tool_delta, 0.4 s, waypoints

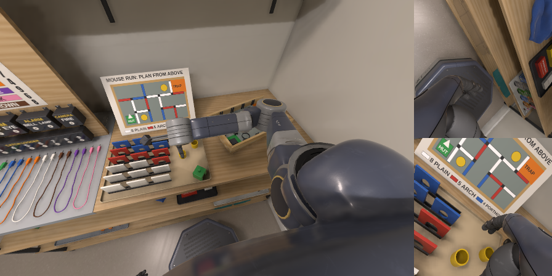R -115 490 343, 0 100 0, -26 0 97, 96, tips 15 -11 123, 23 103 125, 6 105 125, -10 40 66, -22 39 60. L -255 780 -120, 87 14 47, 31 -90 -30, 96, tips 15 12 123, 21 -106 124, 4 -106 125, -13 -107 122, -28 -104 102. Base. Head -25 52. Camera 1466, 0 79 61, 100 0 0

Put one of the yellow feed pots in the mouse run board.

R504524526500500474463t500521501i501477500m500479500r500500500l500501501 L500500500 B500500500
